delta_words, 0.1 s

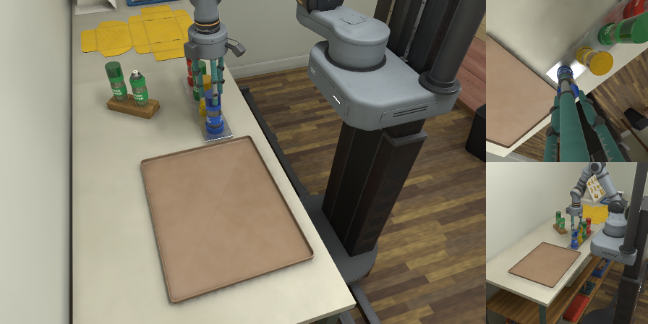R -90 627 889, 0 100 1, -31 -1 95, 46. Base. Camera 766, 0 71 70, 100 0 0

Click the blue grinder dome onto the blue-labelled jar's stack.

R up 2 close 9
